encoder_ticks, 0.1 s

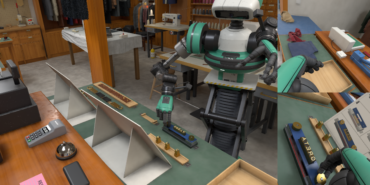R joints 18 46 -25 120 33 -72 26, 467 -191 886, 1 0 -100, 97 25 1, 16, tips 15 29 124, 24 60 125, 6 60 125, -10 40 63, -21 39 57. L joints 87 53 -57 126 -136 96 -49, 528 148 1226, 62 -47 -63, -58 -81 4, 96, tips 15 12 123, 21 -106 124, 4 -106 125, -13 -107 122, -28 -104 102. Torso joints 292. Camera 1339 214 1499, -76 -50 -42, -53 85 -5
2252,2569,1759,3417,2425,1233,2345,16,15,29,124,24,60,125,6,60,125,-10,40,63,-21,39,57,3034,2647,1394,3476,505,3138,1491,96,15,12,123,21,-106,124,4,-106,125,-13,-107,122,-28,-104,102,292

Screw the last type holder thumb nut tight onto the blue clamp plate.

2250,2547,1755,3428,2365,1194,2415,1,18,57,113,22,46,119,6,47,118,-10,40,60,-20,40,55,3034,2648,1395,3477,505,3137,1491,96,15,12,123,21,-106,124,4,-106,125,-13,-107,122,-28,-104,102,292
